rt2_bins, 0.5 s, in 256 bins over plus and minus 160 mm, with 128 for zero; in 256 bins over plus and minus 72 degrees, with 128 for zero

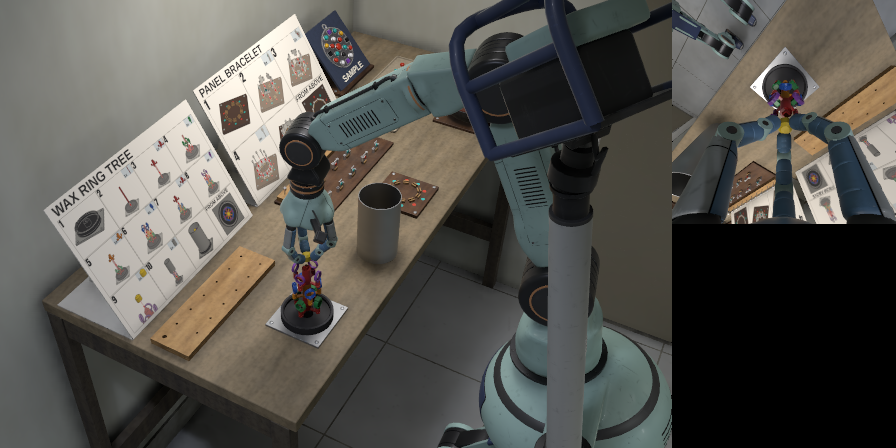R 410 26 170, 1 0 -100, 99 16 1, 12, tips 0 -13 146, 13 8 146, -12 7 146. Base. Camera -63 1022 1186, 29 -70 -65, -92 -39 1

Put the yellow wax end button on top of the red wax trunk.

0 126 132 118 128 127 128 255 128 128 128 128 128 128 128 128 128 128 128 128
